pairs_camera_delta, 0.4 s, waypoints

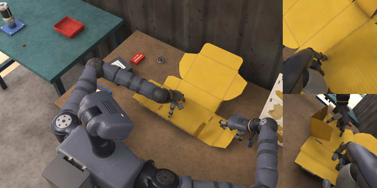R 396 177 1531, -7 51 86, -76 -58 28, 30, tips 16 15 107, 16 77 108, 6 44 74, -10 40 66, -22 39 59. L 178 68 1688, 10 63 77, -65 63 -43, 71, tips 14 11 123, 15 -106 124, 7 -43 74, -9 -40 66, -21 -39 59. Base. Camera 1370, -9 -63 -77

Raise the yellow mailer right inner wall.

R: position x=-16 y=-23 z=-7 rotation rx=+2.6 ry=-3.3 rz=+2.3 grip=-4 thumb thumb_x=+0 thumb_y=+3 thumb_z=-2 index index_x=+0 index_y=+0 index_z=+0 middle middle_x=+0 middle_y=+0 middle_z=+0 ring ring_x=+0 ring_y=+0 ring_z=-1 little little_x=+0 little_y=+0 little_z=+0 | L: position x=+0 y=+12 z=+15 rotation rx=+1.3 ry=+0.2 rz=-0.9 grip=-15 thumb thumb_x=+10 thumb_y=-13 thumb_z=+3 index index_x=+1 index_y=-5 index_z=-3 middle middle_x=+0 middle_y=+0 middle_z=+0 little little_x=+0 little_y=+0 little_z=+0 | base forward=+0 left=+0 turn_left=+0.0
